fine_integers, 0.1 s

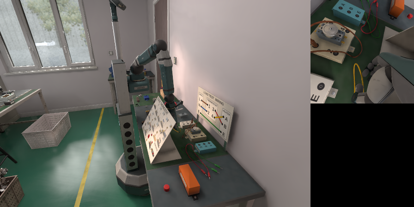R 261 -369 860, 33 39 -86, -31 -82 -49, 13, tips 17 27 106, 17 66 108, 7 44 74. Base. Camera -171 -1275 1491, 26 88 -40, 95 -30 -4
26125,-36894,86030,-25951,5348,-3514,1254,1714,2734,10638,1729,6621,10786,664,4356,7368,0,0,0

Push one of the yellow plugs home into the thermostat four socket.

26601,-36044,86456,-26241,4537,-3358,1280,1745,2673,10641,1696,6616,10776,664,4361,7385,0,0,0
